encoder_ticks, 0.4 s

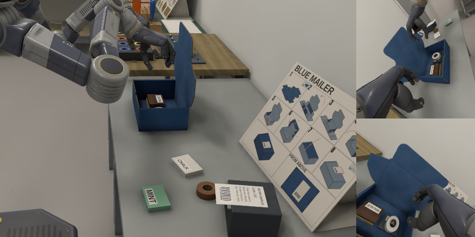R joints 20 71 -73 105 25 -98 70, 530 -41 200, 22 -1 -98, 97 -7 22, 41, tips 15 18 125, 24 74 125, 7 74 126, -10 40 66, -22 39 60. L joints 43 43 -32 101 61 -97 -38, 504 206 178, 18 -7 -98, -56 81 -16, 43, tips 15 -18 124, 24 -77 126, 6 -76 126, -10 -40 66, -21 -39 59. Torso joints 552. Base. Camera 255 -1266 649, 25 86 -45, 97 -24 7
2276,2857,1213,3242,2331,934,2850,41,15,18,125,24,74,125,7,74,126,-10,40,66,-22,39,60,2532,2538,1682,3199,2741,949,1617,43,15,-18,124,24,-77,126,6,-76,126,-10,-40,66,-21,-39,59,552,0,0,2048

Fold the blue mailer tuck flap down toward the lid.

2257,2908,1204,3320,2255,880,2894,29,15,22,125,24,71,125,7,70,126,-10,40,67,-21,39,60,2531,2515,1670,3170,2803,975,1426,38,15,-20,124,24,-74,126,7,-74,126,-10,-39,66,-21,-39,60,551,0,0,2048
